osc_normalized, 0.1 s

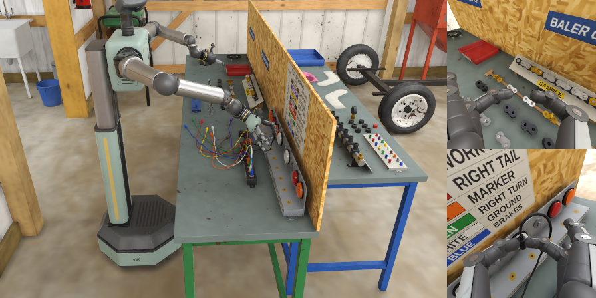R 755 -509 202, 77 -45 -45, -58 -79 -22, 7, tips 0 -12 131, 23 78 145, 0 13 132, -23 81 144. L 562 516 227, 73 50 -47, 57 -82 1, 25, tips 0 23 129, 23 -102 129, 0 -20 131, -23 -103 129. Base. Camera 429 -2123 1057, 5 87 -49, 100 -5 0

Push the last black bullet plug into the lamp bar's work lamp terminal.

[0.043, 0.007, -0.128, -0.090, 0.033, 0.010, 1.00, 0.000, 0.000, 0.000, 0.000, 0.000, 0.000, 0.000, 0.000, 0.000, 0.000, 0.000, 0.000, 0.000, 0.000, 0.000, 0.000, 0.000, 0.000, 0.60, 0.000, 0.000, 0.000, 0.000, 0.000, 0.000, 0.000, 0.000, 0.000, 0.000, 0.000, 0.000, 0.000, 0.000, 0.000]
